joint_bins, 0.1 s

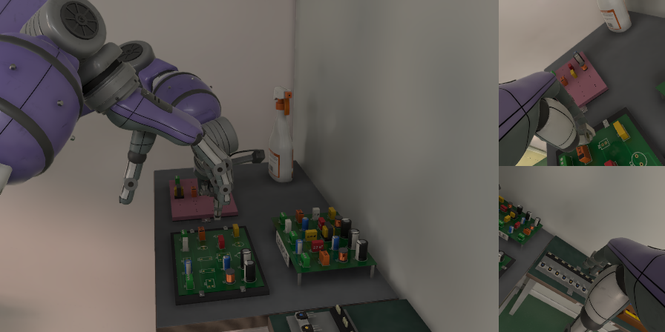R joints 158 66 -73 120 -88 100 -126, 459 -238 285, 0 0 -100, 100 0 0, 96, tips 15 -12 123, 21 106 124, 4 106 125, -13 107 122. L joints 151 17 -117 91 98 -108 157, 539 129 75, -1 5 -100, 2 -100 -5, 0, tips 15 -38 124, 16 -58 125, 7 -45 62, -10 -43 56. Torso joints 225. Base. Camera 467 -822 546, 14 92 -37, 99 -15 -1

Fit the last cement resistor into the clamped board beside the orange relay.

128 128 128 128 128 128 128 255 128 128 128 128 128 128 128 128 128 128 128 128 126 127 126 128 127 131 129 0 128 128 128 128 128 128 128 128 128 128 128 128 128 128 128 128
